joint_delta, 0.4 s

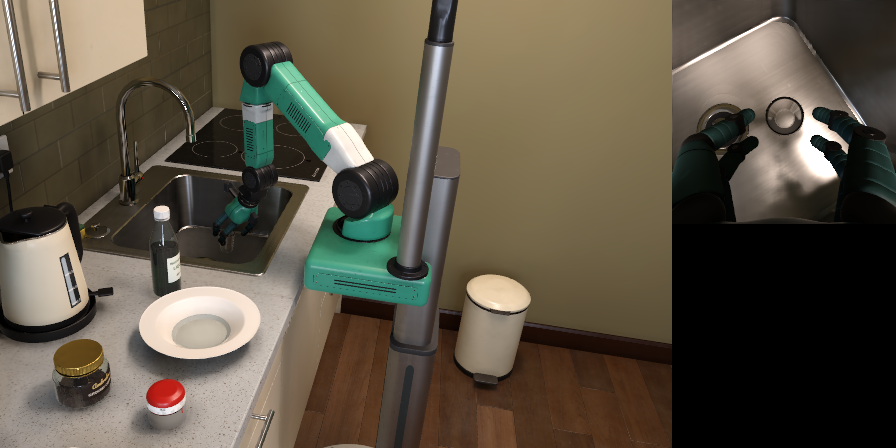R joints 30 51 133 0 -33 89, 465 -232 68, 42 -25 -87, -49 -87 0, 64, tips 19 -40 147, 18 40 147, -18 40 146, -18 -40 146. Torso joints 823. Camera -58 1290 953, 12 -88 -47, -98 -17 7

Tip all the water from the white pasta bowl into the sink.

R497414545388519452469t500515500i500486500m500486500r500514500
